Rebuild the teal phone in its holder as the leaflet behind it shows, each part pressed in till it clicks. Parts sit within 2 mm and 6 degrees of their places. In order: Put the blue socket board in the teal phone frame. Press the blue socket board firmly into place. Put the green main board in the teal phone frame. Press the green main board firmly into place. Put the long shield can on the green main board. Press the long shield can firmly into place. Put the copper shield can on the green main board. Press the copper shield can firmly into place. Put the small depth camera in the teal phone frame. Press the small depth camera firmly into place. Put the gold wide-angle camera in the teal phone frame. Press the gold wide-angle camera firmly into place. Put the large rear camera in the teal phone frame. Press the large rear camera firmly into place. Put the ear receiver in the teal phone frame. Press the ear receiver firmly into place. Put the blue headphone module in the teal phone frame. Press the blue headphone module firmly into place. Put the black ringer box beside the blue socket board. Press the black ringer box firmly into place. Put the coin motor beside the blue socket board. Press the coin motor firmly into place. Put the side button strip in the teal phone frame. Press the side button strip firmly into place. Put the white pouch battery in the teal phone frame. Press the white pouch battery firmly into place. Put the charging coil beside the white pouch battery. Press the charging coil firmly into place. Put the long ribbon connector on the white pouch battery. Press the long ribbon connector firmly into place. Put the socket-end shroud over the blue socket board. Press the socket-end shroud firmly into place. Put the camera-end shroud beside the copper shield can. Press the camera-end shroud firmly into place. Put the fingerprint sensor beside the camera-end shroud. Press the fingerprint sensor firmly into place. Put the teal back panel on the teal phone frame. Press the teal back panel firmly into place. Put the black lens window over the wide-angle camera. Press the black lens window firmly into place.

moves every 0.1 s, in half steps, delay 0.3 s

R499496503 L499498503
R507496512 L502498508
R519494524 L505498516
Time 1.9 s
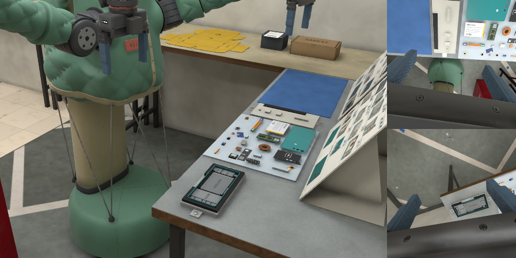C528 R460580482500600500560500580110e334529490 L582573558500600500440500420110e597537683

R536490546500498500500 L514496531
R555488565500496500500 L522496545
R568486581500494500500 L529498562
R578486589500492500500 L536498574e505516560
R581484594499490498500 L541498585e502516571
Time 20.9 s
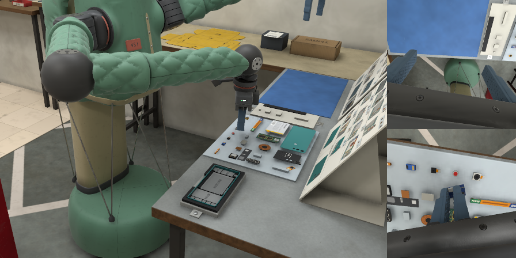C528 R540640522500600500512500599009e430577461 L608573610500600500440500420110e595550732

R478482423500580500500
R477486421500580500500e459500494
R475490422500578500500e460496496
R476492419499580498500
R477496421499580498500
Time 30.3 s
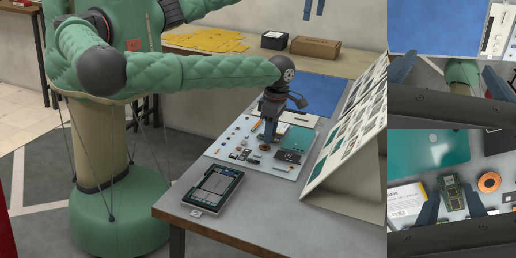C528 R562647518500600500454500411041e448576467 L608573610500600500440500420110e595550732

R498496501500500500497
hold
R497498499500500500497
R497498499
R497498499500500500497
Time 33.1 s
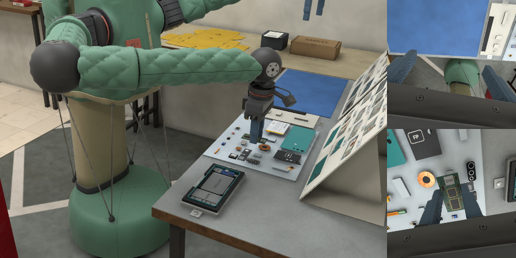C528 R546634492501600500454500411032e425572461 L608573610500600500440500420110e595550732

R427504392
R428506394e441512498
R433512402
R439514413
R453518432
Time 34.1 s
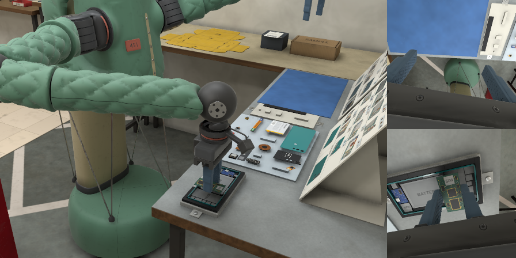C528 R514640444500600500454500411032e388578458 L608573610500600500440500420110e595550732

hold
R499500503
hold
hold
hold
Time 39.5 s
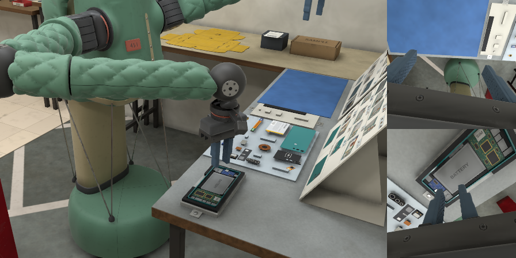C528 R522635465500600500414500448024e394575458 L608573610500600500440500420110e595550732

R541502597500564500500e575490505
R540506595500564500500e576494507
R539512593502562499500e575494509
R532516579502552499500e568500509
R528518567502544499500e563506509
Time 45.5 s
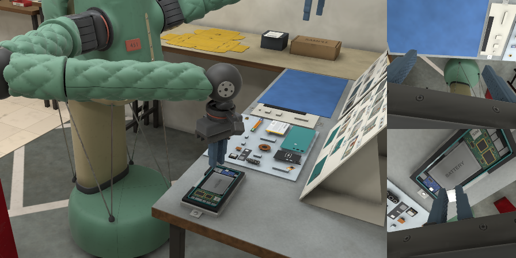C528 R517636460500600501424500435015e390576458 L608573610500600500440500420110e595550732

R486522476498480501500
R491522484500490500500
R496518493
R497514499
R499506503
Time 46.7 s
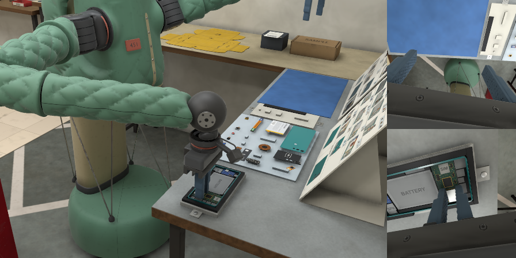C528 R509645444500600500454500411015e383580458 L608573610500600500440500420110e595550731

hold
hold
R498496501500500500510
R498496501500500500504
R499494503
R499490503
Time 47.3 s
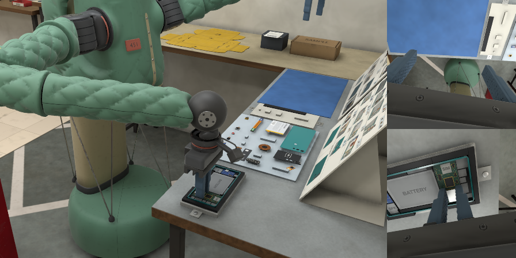C528 R509645444500600500454500411015e383580458 L608573610500600500440500420110e595550732

R499488503
hold
hold
hold
R493496504500500500481
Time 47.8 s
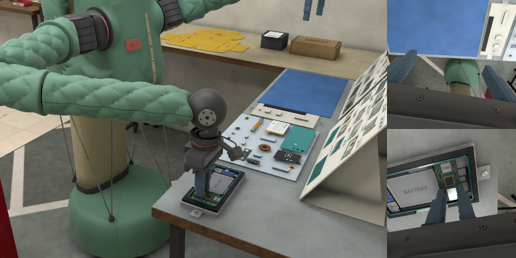C528 R509644444500600500454500411019e383580458 L608573610500600500440500420110e595550732

R490498506
R491502505
R497504502
R498502501
R499500503
hold
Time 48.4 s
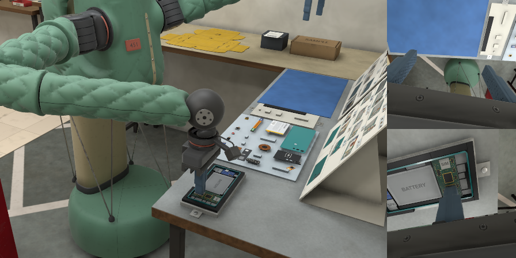C528 R507644445500600501454500411000e382580458 L608573610500600500440500420110e595550732

hold
R498504501
R498508501
R498514501
R498516501
R498516501
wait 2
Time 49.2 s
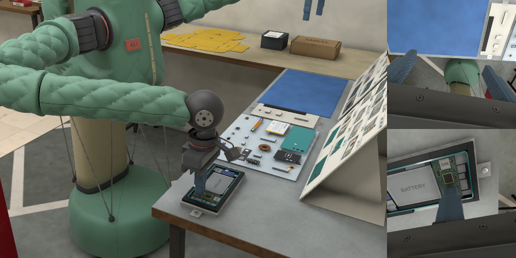C528 R507645445500600500454500411000e382581458 L608573610500600500440500420110e595550731

R499496503500500500522
R503478510e518488499
R519456540
R535440575
R547448600
R556466611e570482496
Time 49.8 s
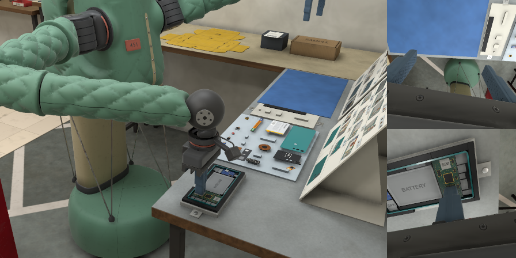C528 R508644445500600500454500411006e382580458 L608574609500600500440500420110e595550731

R560482613e580482497
R561490615e588486499
R559500616e589492501
R556508611
R547516595
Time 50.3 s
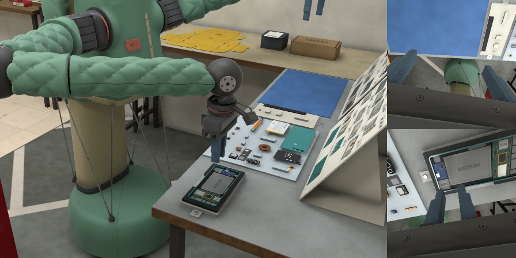C528 R520634470500600500454500411022e394575458 L608573610500600500440500420110e595550731

R537522575
R526526557
R517524537
R506514518
hold
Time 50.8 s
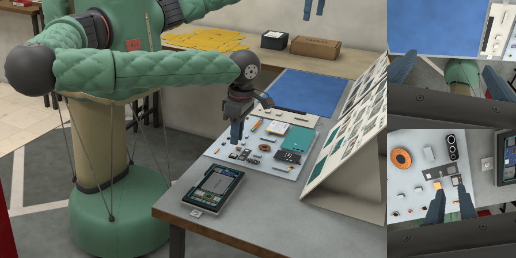C528 R535638498500600500454500411022e416574459 L608573610500600500440500420110e595550731

hold
hold
hold
hold
R499498498
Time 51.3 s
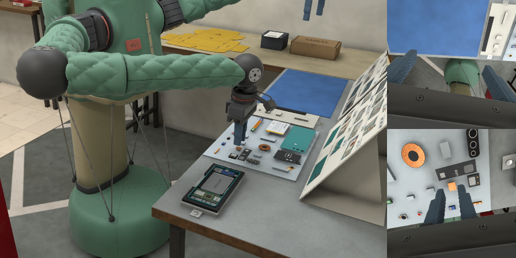C528 R537641501500600500454500411022e418575459 L608573610500600500440500420110e595550732

R496498498
R496498498
R497498499
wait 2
R498510501e513502502
R498522501500498500500
R498522501
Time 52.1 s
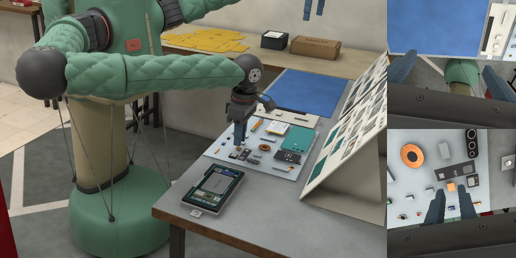C528 R537641501500600500454500411022e418575459 L608573610500600500440500420110e595550732

R498516501
R497508502
hold
R497498499
R497498499499500498497
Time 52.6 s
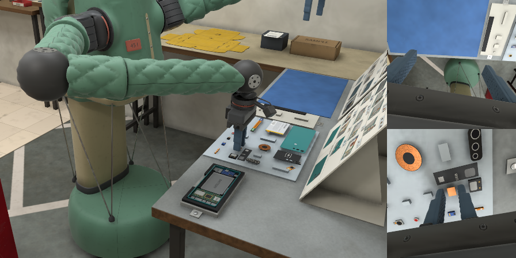C528 R537646501500600500455500411022e418576459 L608573610500600500440500420110e595550732

hold
R498498501500500500500
R498496501500500500497
hold
R498496501500500500497
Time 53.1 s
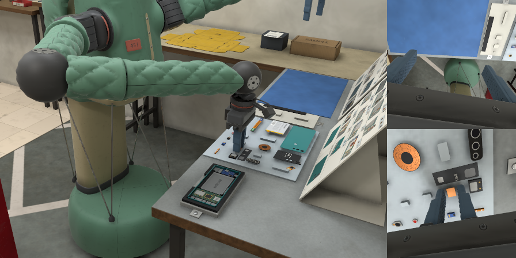C528 R537646501500600500455500411019e418577459 L608573610500600500440500420110e595550732

hold
R497498499500500500497
R497498499
hold
hold
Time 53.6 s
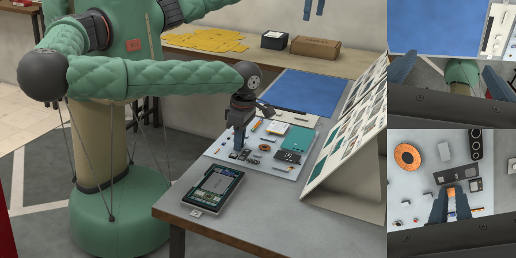C528 R537646501500600500455500411013e418576459 L608573610500600500440500420110e595550732

R498494501
R498488501
R498478501
R498474501
R497474499
R497478499
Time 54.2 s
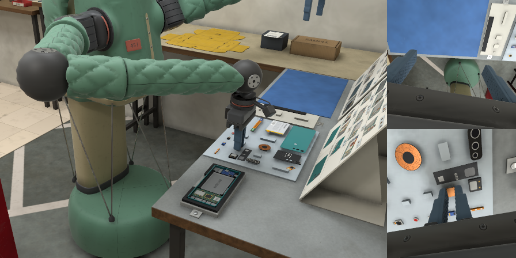C528 R537645501500600500455500411013e418576459 L608573610500600500440500420110e595550732

hold
R500492500
hold
R498496501
hold
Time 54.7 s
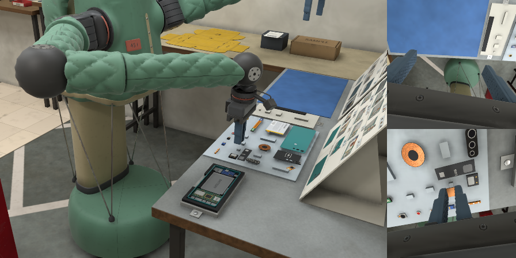C528 R537640501500600500455500411013e418574459 L608573610500600500440500420110e595550732

hold
R491486484
R484476465
R470470434
R458474409e449498495
R450482388500502500500e437502495
R448490380e442508497
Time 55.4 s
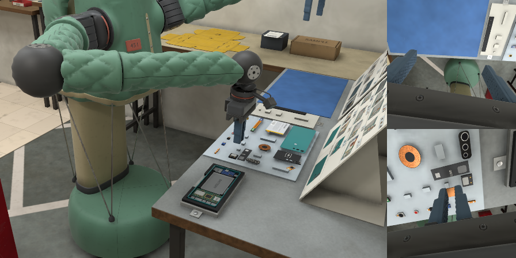C528 R535638498500600500454500411013e415574459 L608573610500600500440500420110e595550732

R449498377e445516497
R450502379e453512500
R450510388
R455514396
R464522419
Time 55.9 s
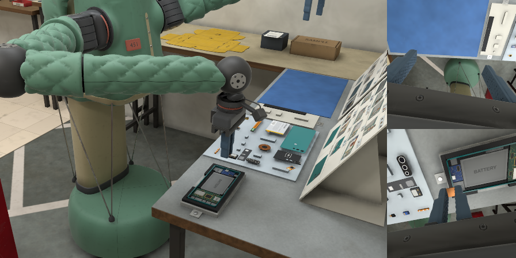C528 R523634469500600500454500411013e397574458 L608573610500600500440500420110e595550732

R474524443
R485526467
R492524482
R497520495
R498514501
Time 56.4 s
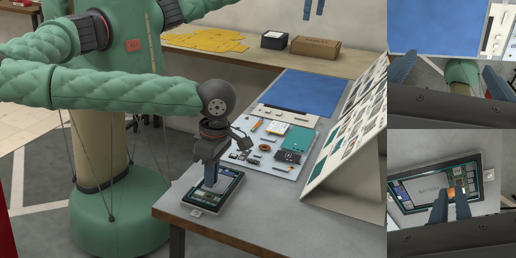C528 R513640445500600500454500411013e387578458 L608573610500600500440500420110e595550732

R499506503
hold
hold
hold
hold
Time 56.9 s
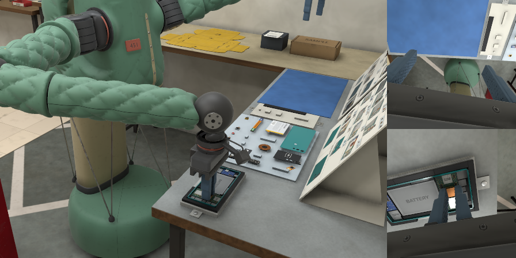C528 R512645442500600500454500411013e386581458 L608573610500600500440500420110e595550731

R500496504
hold
hold
R499496503
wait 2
R499494503496500493500
R498494501492500486500
R497494502
R499494503499500494504
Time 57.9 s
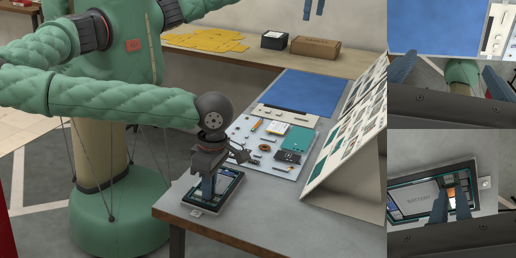C528 R512645442500600500454500411013e386580458 L608573610500600500440500420110e595550731

R501496502
hold
hold
hold
R498492501
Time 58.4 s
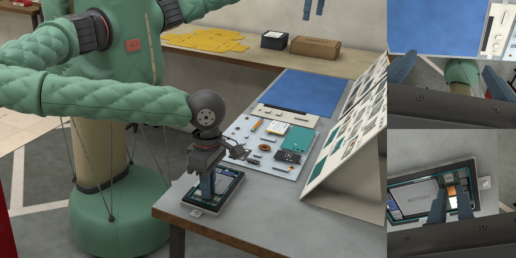C528 R512644442507600497454500411017e382581458 L608573610500600500440500420110e595550732

R498488501
Re513490499
hold
hold
hold
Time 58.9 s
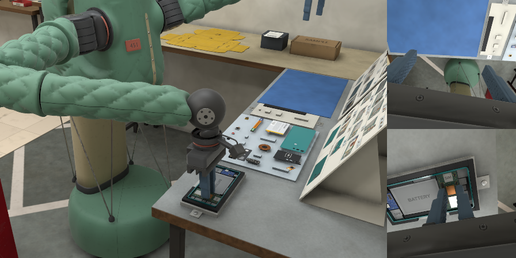C528 R512643442507600497454500411017e382581458 L608573610500600500440500420110e595550731

R501498502503500510483
R502498503506500515500
R505502504505498513500
R501506502
R497508502500500500500
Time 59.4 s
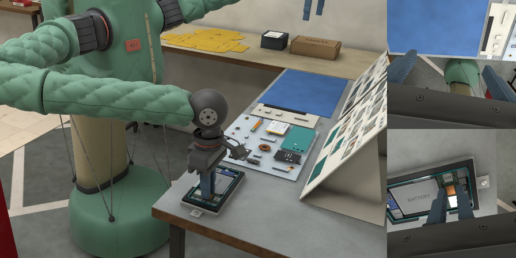C528 R512644442503600498454500411013e384580458 L608573610500600500440500420110e595550731

R497510502
R497516502
R498520501
R498520501
hold
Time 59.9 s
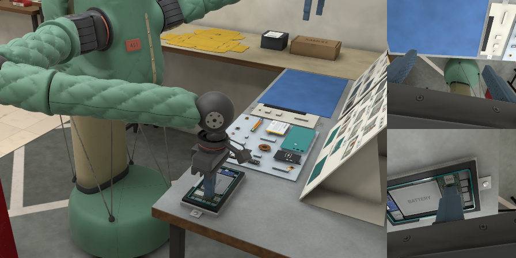C528 R513645442500600500454500411000e387580458 L608573610500600500440500420110e595550732

hold
hold
R497502502
R498484508500496500517
R504466530500482500500
R510450557500464500500
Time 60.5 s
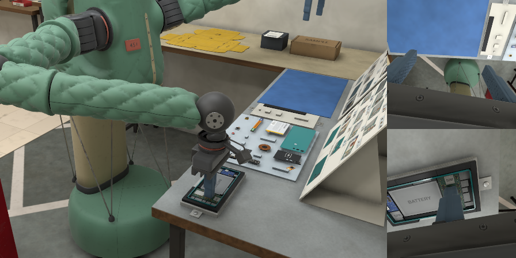C528 R513645442500600500454500411000e388580458 L608573610500600500440500420110e595550731

R517452580500450500500
R520466590500444500500
R522478594500442500500e538490498
R522484594500442500500e538490498
R521488595502442499500e541492499
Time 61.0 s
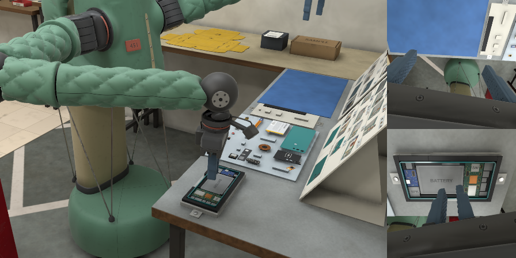C528 R516637455500600500481500402017e388578458 L608573610500600500440500420110e595550732

R522490596502442499500
R522494596500442500500
R522496596501444502500
R522502596501444502500e558500501
R523504598502442499500e562498503
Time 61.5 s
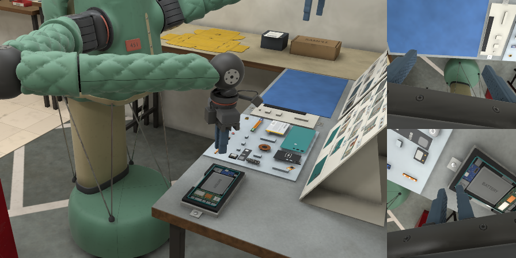C528 R522634480500600499534499406017e396575458 L608573610500600500440500420110e595550731

R522508596502444499500e562502503
R519512591500448500500e562508503
R517516580500454500500e564508506
R513518562502462499500e550510506
R508520546502476499500
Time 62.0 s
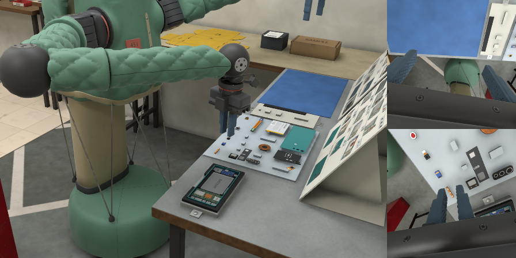C528 R528635505500600500576500435017e409574458 L608573610500600500440500420110e595550732

R506520534500488500500
R501512518
hold
hold
hold
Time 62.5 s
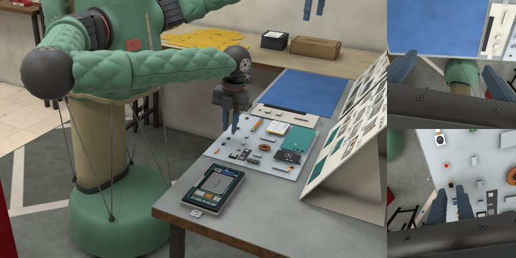C528 R531641519500600499590500456017e420575459 L608573610500600500440500420110e595550732

hold
hold
R496500498
hold
R496498498
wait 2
R498508501502504499500
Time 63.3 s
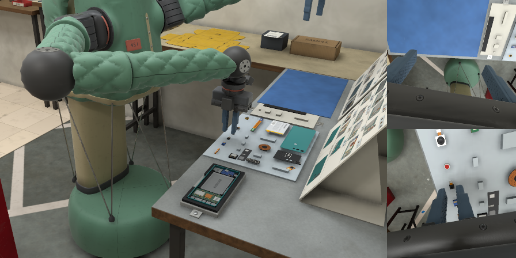C528 R531642519500600500590500456017e420576459 L608573610500600500440500420110e595550732

R498518501502506499500
R498522501
R498518501
R498516501
R497510499
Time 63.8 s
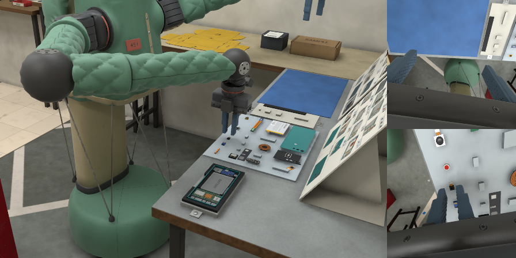C528 R531643518500600500589500454017e420577459 L608573610500600500440500420110e595550732

R497504499
hold
R498498501500500500497
R498498501500500500496
hold
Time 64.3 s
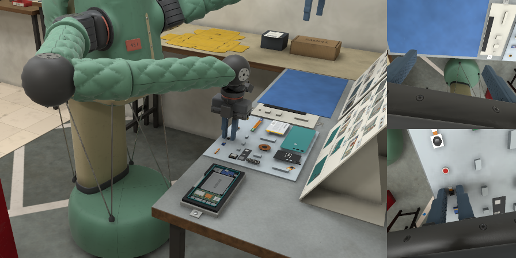C528 R531647518500600500589500454017e420579459 L608573610500600500440500420110e595550732

R497498499500502500497
hold
R497498499500500500497
hold
hold
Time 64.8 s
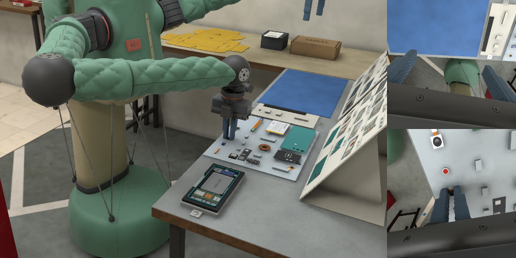C528 R531648519500600500588500453010e420579459 L608573610500600500440500420110e595550732

R498496501
R498492501
R498486501
R497480499
R497474499
R498474501
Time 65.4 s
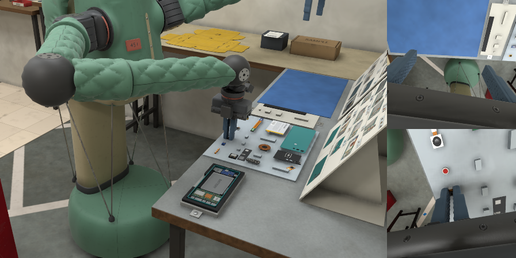C528 R531647519500600500588500453008e420579459 L608573610500600500440500420110e595550732

R498478501e508492502
R498488501e508492502
hold
hold
hold
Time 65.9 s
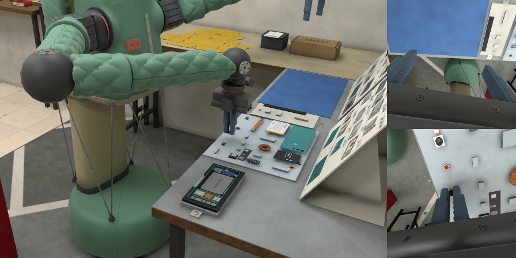C528 R531642519500600500588500453008e420577459 L608573610500600500440500420110e595550732

R494486485
R490476467
R481470437
R474472413
R469476395
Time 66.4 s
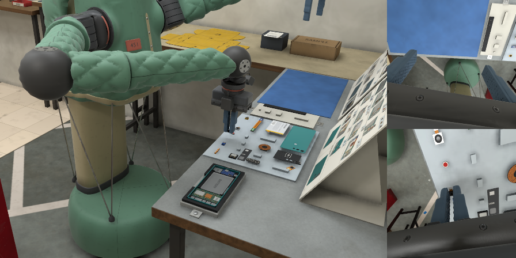C528 R531640517500600500588500453008e419576459 L608573610500600500440500420110e595550732

R466482383e440504496
R467488380e445504497
R466492379e453506500
R467496380e461510500
R469500384e468510500
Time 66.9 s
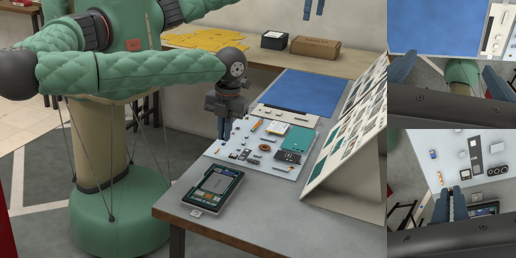C528 R524635491500600501588500453008e404576458 L608573610500600500440500420110e595550732

R469504379
R468508382497498499500
R470512397
R475516410
R480520431
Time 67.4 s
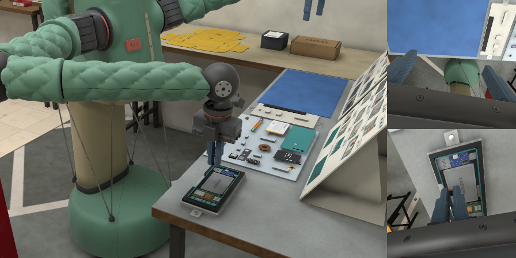C528 R515636456500600501589500454008e388578458 L608573610500600500440500420110e595550732

R487520450e511506498
R493518472
R496518486
R497516495
R500512500
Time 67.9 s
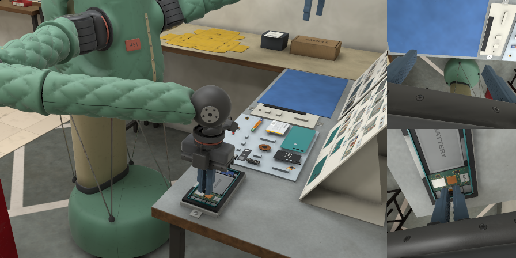C528 R510641439500600500589500454008e385581458 L608573610500600500440500420110e595550732

R499506503
hold
hold
hold
hold
R498502504
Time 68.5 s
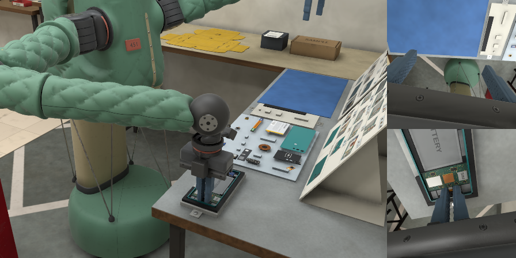C528 R510644438500600499589500454008e384582458 L608573610500600500440500420110e595550732

R498504504
hold
R499504503501500502504
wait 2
R498498504
R498494504
hold
R499492503
